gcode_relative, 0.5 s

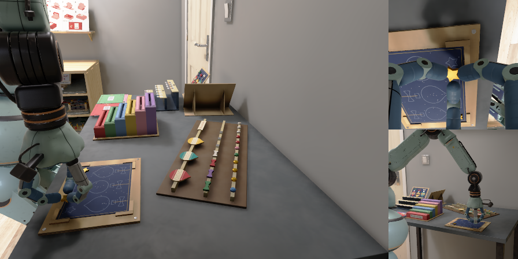R 190 -451 35, 1 0 -100, -82 57 -1, 15, tips 0 -16 133, 13 8 132, -12 8 132. Base. Camera 349 -848 336, 18 90 -40, 98 -19 2

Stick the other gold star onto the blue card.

G91 G1 X-0.3 Y0.1 Z-24.8 A0.2 B0.2 C1.2 S0.2
